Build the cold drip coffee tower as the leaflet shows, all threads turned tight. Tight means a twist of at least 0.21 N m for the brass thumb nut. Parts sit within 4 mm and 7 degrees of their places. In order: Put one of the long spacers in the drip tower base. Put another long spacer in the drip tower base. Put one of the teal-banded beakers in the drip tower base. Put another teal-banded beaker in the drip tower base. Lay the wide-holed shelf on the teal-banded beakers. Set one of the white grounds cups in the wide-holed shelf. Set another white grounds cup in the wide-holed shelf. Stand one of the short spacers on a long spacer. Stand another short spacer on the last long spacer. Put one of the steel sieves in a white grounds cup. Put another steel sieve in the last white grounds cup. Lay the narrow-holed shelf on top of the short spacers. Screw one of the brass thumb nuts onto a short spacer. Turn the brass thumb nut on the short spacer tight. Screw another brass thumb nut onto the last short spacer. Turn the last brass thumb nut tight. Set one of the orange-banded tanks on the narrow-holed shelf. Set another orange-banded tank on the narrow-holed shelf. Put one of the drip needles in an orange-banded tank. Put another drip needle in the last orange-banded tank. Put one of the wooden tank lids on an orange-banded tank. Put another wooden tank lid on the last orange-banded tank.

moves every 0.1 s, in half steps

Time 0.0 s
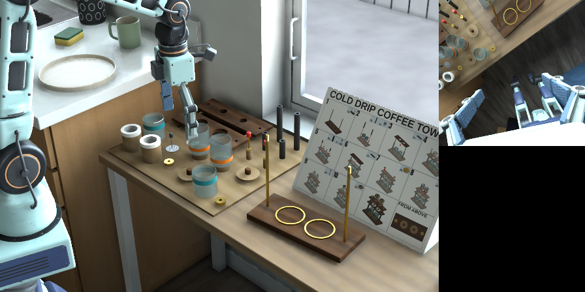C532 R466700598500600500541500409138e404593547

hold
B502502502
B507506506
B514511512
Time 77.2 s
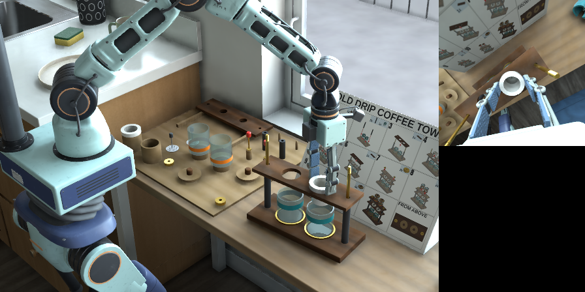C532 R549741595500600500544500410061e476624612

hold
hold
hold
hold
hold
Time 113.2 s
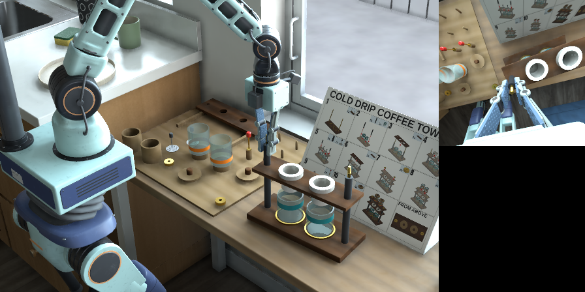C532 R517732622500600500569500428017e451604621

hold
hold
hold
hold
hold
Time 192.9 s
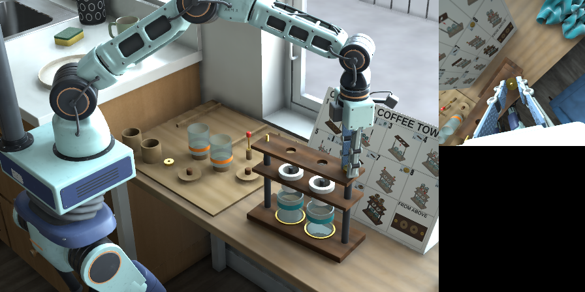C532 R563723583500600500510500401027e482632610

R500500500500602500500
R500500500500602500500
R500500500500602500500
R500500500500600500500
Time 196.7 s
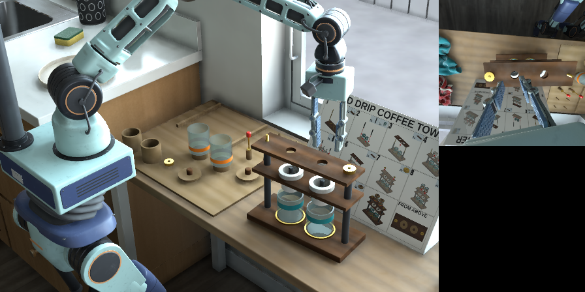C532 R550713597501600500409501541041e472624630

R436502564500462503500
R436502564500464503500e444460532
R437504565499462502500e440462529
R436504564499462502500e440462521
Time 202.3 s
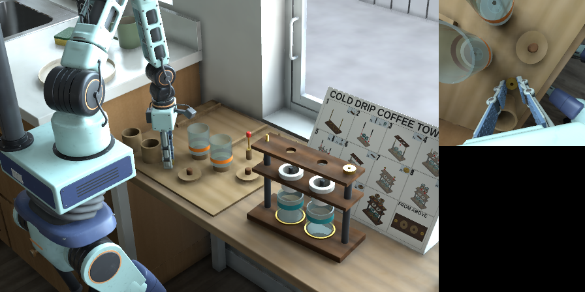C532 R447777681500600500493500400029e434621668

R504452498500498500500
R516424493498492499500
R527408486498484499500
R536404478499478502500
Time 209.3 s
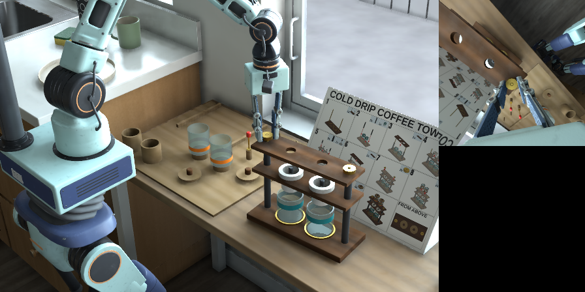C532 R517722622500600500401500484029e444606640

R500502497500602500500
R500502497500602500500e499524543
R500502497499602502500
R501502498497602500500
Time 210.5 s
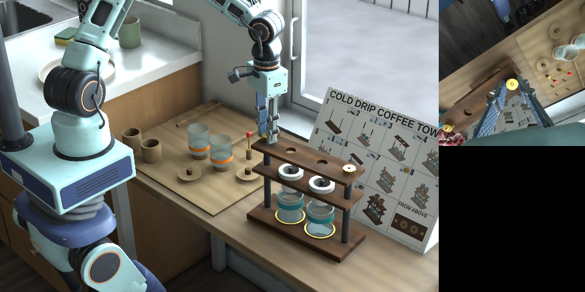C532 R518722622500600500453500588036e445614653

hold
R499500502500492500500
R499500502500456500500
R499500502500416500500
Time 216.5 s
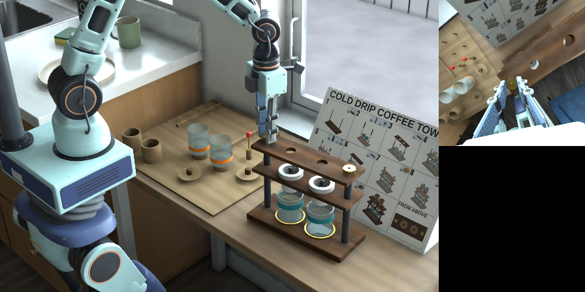C532 R517722622500600500537500407027e446601622

R500500500500604500500
R501500498500604500500
R501500498500602500500
R501500498500604500500
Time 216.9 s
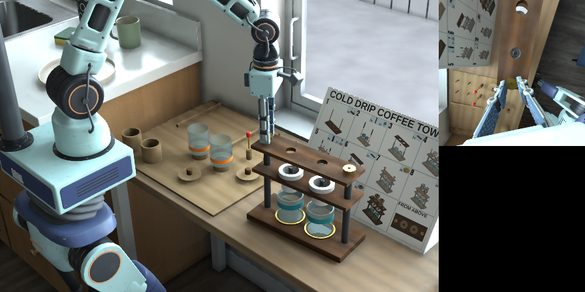C532 R517722622500600500460500408027e445602627

R501500498500604500500
R501500498500604500500e499510533
R501500498500604500500
R500500500500602500500
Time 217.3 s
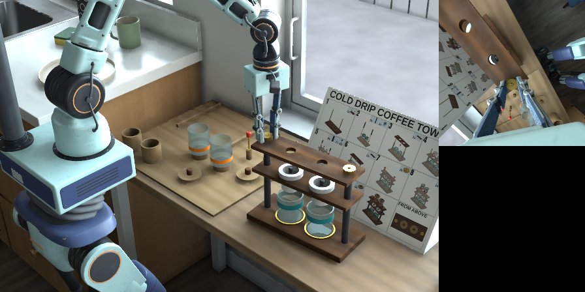C532 R517722622500600500407500464027e445604633

R500500500500602500500
R500500500500602500500
R501500498500602500500
R501500498500604500500
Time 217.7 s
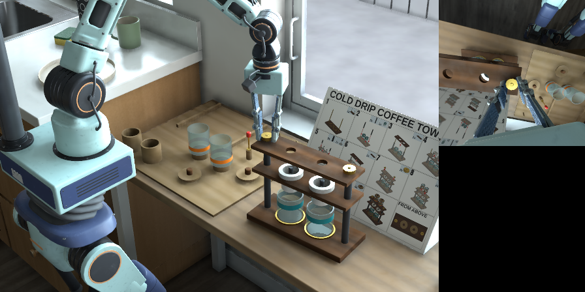C532 R517722622500600500408500540027e444606640

R500500500500604500500
R500500500500596500500
R500500500500560500500
hold
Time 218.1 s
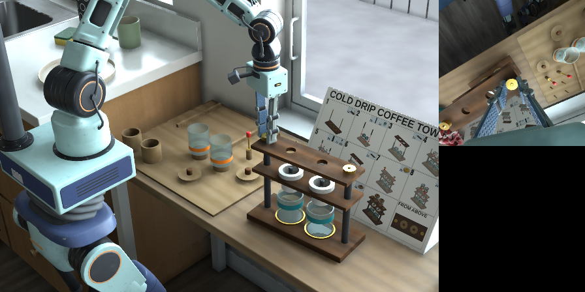C532 R517722622500600500452500587027e444610647

hold
hold
R500500500500500500511
hold
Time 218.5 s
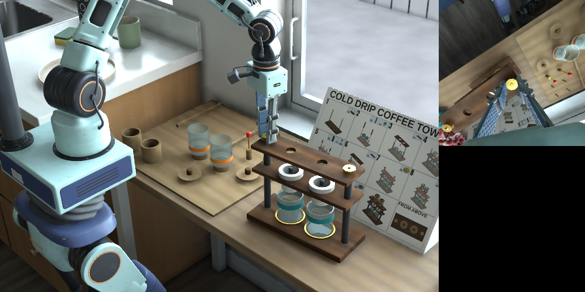C532 R517722622500600500453500588029e444610647

hold
hold
R500500500500476500500
R500500500500434500500
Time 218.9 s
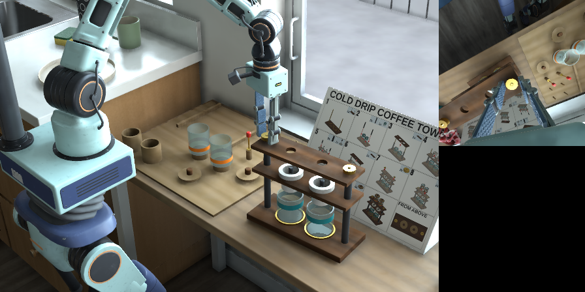C532 R517722622500600500441500581038e444609646

R500500500500406500500
R498500499500396500500
R498500499500396500500
R500500500500394500500e503490471
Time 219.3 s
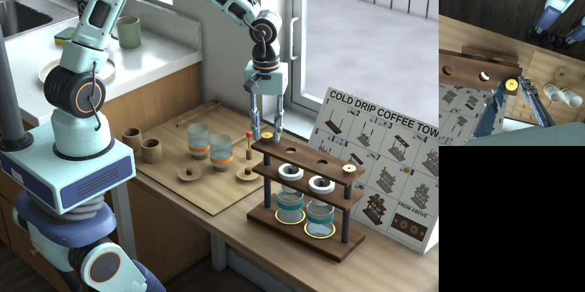C532 R517722622500600500401500515038e445605638

R503500500500396500500
R500500500500396500500
R500498500500396500500
R500500500500396500500
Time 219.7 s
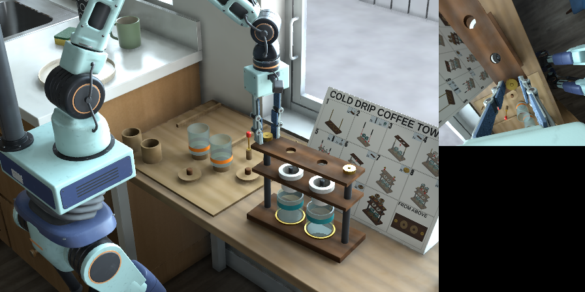C532 R517722622500600500420500440038e445603632

R500500500500396500500
R498500499502396501500
R498500499502398501500
R500500500500396500500
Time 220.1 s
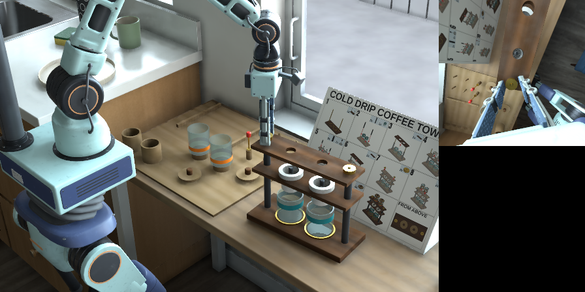C532 R517722622500600500486500401038e446602625

R502500501500396500500
R500500500500396500500
R500500500500396500500
R500500500500394500500
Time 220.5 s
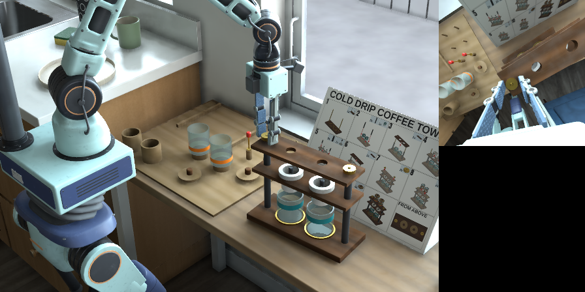C532 R517723622500600499561500421038e446601621

R500498500500396500500
R500498500500396500500
R500500500502394501500
R500502500502394501500
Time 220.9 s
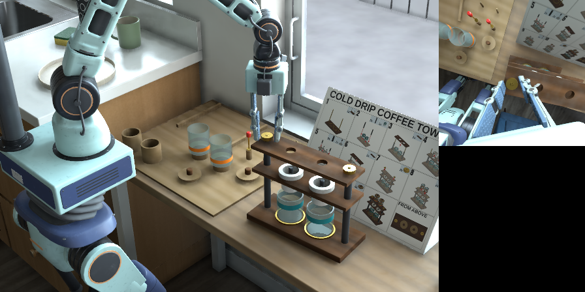C532 R517722622499600500599500489038e447601616

R501502498500398500500
R500500500501396498500
R500498500501396498500
R498500499500396500500
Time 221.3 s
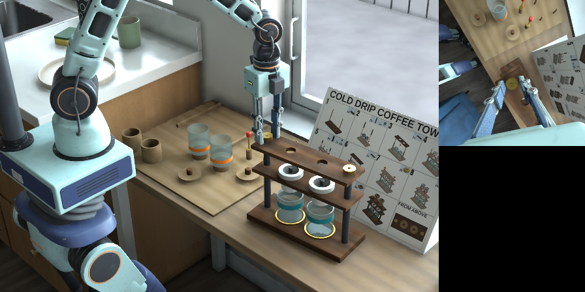C532 R518722622500600500578500563038e447600611

R500500500500404500500
R500500500500422500500
R500500500500444500500
R500500500500462500500
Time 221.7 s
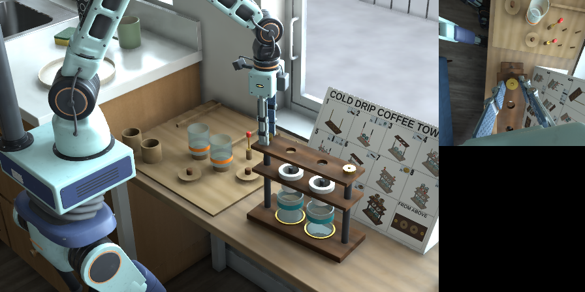C532 R518722622500600500535500594038e448601608

R500500500500478500500
hold
hold
R500500500500500500480
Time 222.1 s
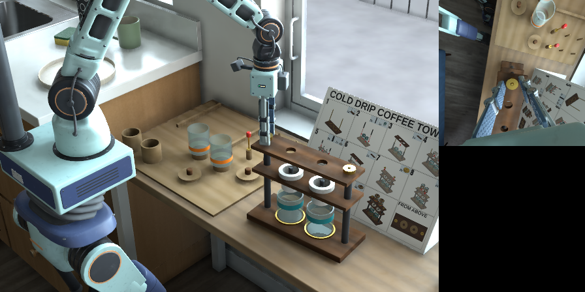C532 R518722622500600500529500596038e448601608

hold
hold
hold
R498500499
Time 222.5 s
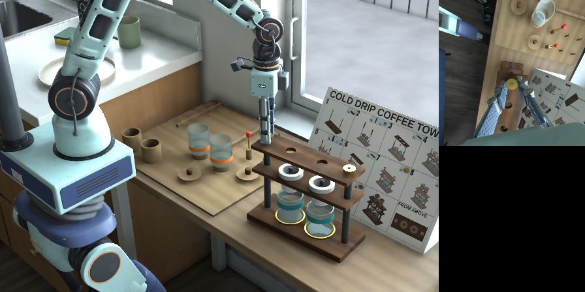C532 R518722622500600500528500596027e448601608

hold
R498500499500508500500
R498500499500544500500
R498500499500582500500
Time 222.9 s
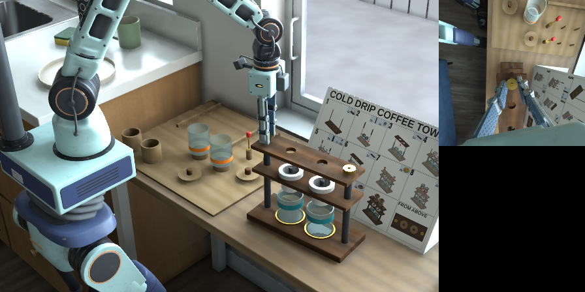C532 R518722622500600500549500587027e448600608

R498500499500600500500
R500500500500604500500e497500526
R500500500500604500500
R500500500500604500500
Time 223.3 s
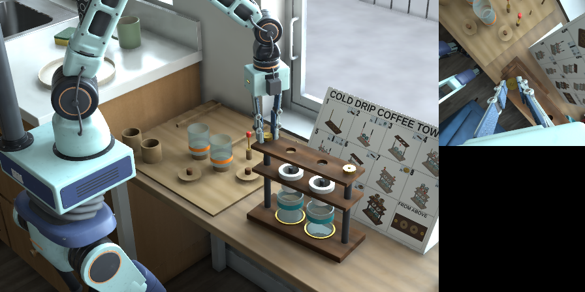C532 R517722622500600500596500527027e447600613

R500500500500604500500
R500500500500604500500
R500500500500604500500
R500500500500602500500
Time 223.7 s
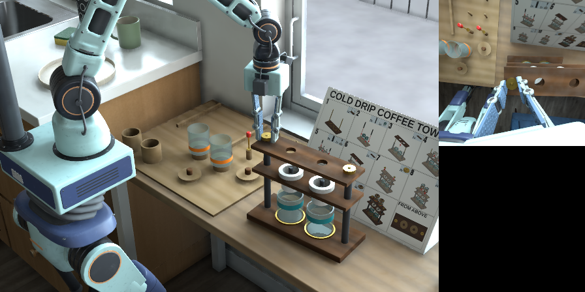C532 R517722622500600500587500451027e447601617

R500500500500602500500
R500500500500604500500
R500500500500604500500
R500500500500604500500
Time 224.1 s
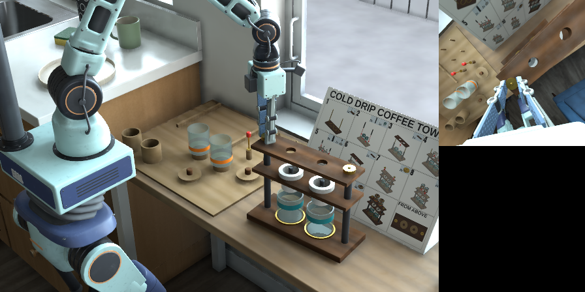C532 R517722622500600500527500404027e446601622

R501500498500602500500
R501500498500604500500
R501500498500602500500
R501500498500604500500e499508533
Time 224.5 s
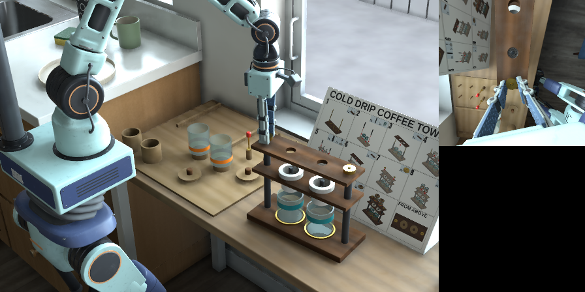C532 R517722622500600500451500413027e445602626

R501500498500604500500
R501500498500602500500
R501502498500604500500
R501502498500604500500
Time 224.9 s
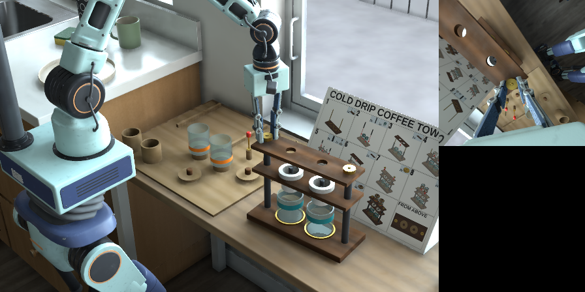C532 R517723622500600500404500474027e445604633

R501502498499602502500
R501502498499602502500
R501502498500604500500
R501502498500604500500
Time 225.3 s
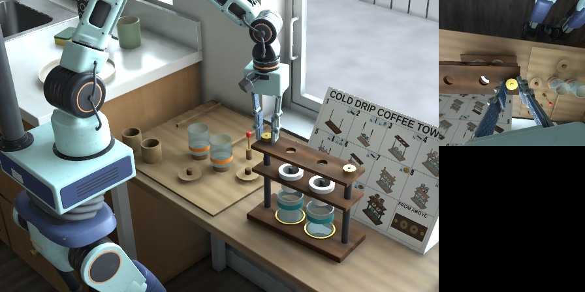C532 R517723622500600500413500550027e445606640

R501502498499602502500
R500502500499594502500
R500500500500560500500
hold
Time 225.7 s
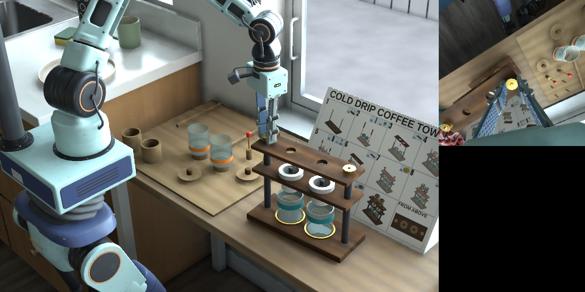C532 R517723622500600500452500588027e444610647

hold
R500500500500500500500
R500500500500500500511
hold
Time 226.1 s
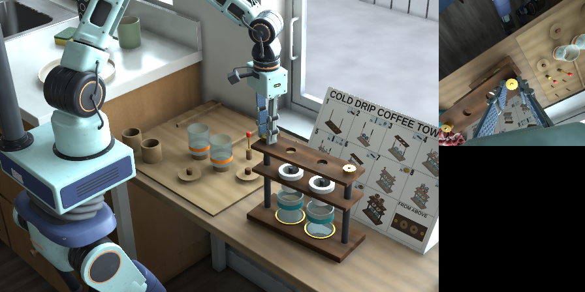C532 R517723622500600500452500588033e444610647

hold
hold
R500500500500492500500
R500500500500456500500
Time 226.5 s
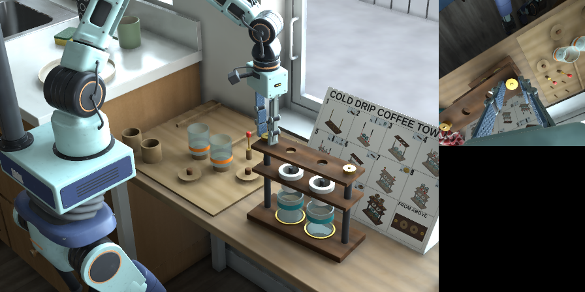C532 R518723622500600500447500585038e444610647

R498500499500418500500
R498500499500398500500
R500500500500396500500
R500500500500396500500
